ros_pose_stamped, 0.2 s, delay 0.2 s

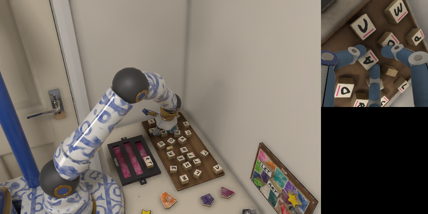R 457 335 35, 0 44 -90, 87 45 22, 28, tips 0 -23 146, 18 10 146, -19 12 146. Camera 203 -620 934, 19 76 -62, 97 -25 -1
pose: {position: {x: 0.4567, y: 0.3354, z: 0.0345}, orientation: {x: -0.486, y: -0.844, z: -0.196, w: 0.115}}
gripper: {position: 0.0280}
thumb: {thumb_x: 0.0000, thumb_y: -0.0232, thumb_z: 0.1465}
index: {index_x: 0.0179, index_y: 0.0103, index_z: 0.1458}
middle: {middle_x: -0.0190, middle_y: 0.0115, middle_z: 0.1460}

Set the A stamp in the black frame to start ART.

pose: {position: {x: 0.4567, y: 0.3355, z: 0.0350}, orientation: {x: -0.486, y: -0.844, z: -0.196, w: 0.115}}
gripper: {position: 0.0089}
thumb: {thumb_x: 0.0000, thumb_y: -0.0187, thumb_z: 0.1447}
index: {index_x: 0.0138, index_y: 0.0077, index_z: 0.1443}
middle: {middle_x: -0.0139, middle_y: 0.0077, middle_z: 0.1443}
